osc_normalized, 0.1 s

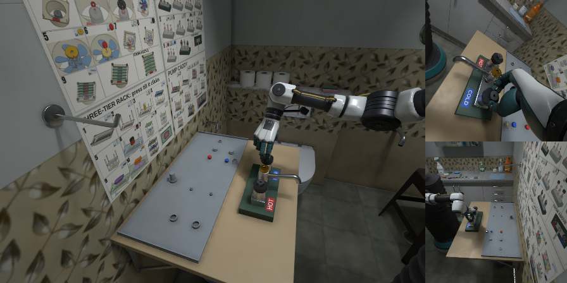R 455 -487 129, 0 0 -100, 45 89 0, 26, tips 15 26 124, 24 67 126, 6 67 125, -10 40 66, -22 39 59. Base. Camera 594 200 638, 9 -83 -55, -100 -8 -3

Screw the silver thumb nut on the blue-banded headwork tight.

[0.004, 0.001, -0.001, 0.001, 0.000, -0.033, 0.65, 0.000, 0.000, 0.000, 0.000, 0.000, 0.000, 0.000, 0.000, 0.000, 0.000, 0.000, 0.000, 0.000, 0.000, 0.000, 0.000, 0.000, 0.000]
